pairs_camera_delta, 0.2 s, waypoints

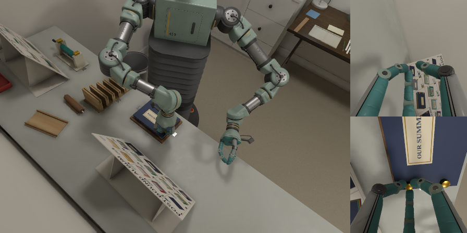R -51 66 1063, -12 56 82, 95 -17 25, 12, tips 0 -14 146, 13 5 146, -11 10 146. L 230 195 972, -28 82 -50, 27 -43 -86, 12, tips 0 27 147, 8 -4 147, -5 -3 145. Base. Camera 968, 12 -56 -82

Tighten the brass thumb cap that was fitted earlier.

R: position x=+1 y=+0 z=+0 rotation rx=-1.4 ry=+6.4 rz=+9.5 grip=-12 thumb thumb_x=+0 thumb_y=+11 thumb_z=-6 index index_x=-18 index_y=-3 index_z=-10 middle middle_x=+11 middle_y=-13 middle_z=-8 | L: position x=+0 y=+0 z=+0 rotation rx=+0.0 ry=+0.1 rz=-0.1 grip=-2 index index_x=-2 index_y=+0 index_z=-1 middle middle_x=+1 middle_y=+0 middle_z=-1 | base forward=+0 left=+0 turn_left=+0.0
